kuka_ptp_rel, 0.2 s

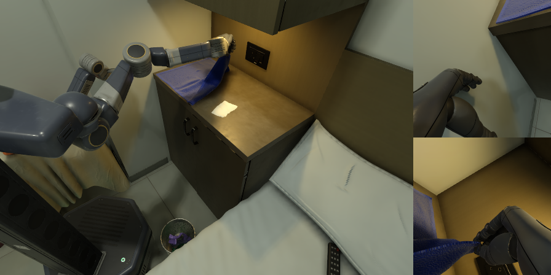R joints 19 106 108 40 -48 -51 -96, 719 -576 949, 54 -31 -78, 84 20 50, 0, tips 13 39 125, 22 51 126, 3 48 126, -12 47 122, -28 49 110. L joints -38 53 -1 82 -22 -103 28, 530 -74 799, 0 0 -100, -100 0 0, 96, tips 15 12 123, 21 -106 124, 4 -106 125, -13 -107 122, -28 -104 102. Torso joints 358. Camera -321 -631 1417, 69 10 -72, 14 -99 0

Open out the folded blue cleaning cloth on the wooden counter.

R: PTP_REL {A1 1.97, A2 -1.56, A3 0.74, A4 -0.03, A5 2.79, A6 3.56, A7 2.91}
